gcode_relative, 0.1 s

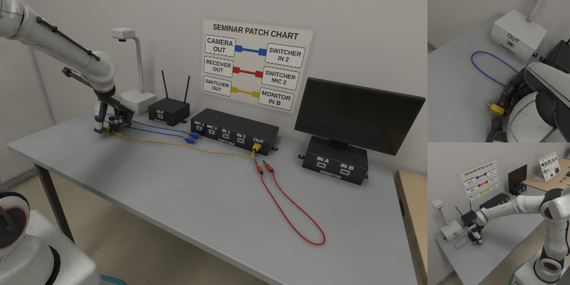R 501 282 6, -26 15 -95, 93 29 -21, 8, tips 25 46 155, 26 89 157, 8 61 106, -14 57 94, -31 56 85. Base. Camera 41 -487 467, 73 45 -51, 56 -83 6

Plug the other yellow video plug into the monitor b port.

G91 G1 X-2.4 Y-0.8 Z-1.9 A0.5 B-1.5 C0.0 S7.4
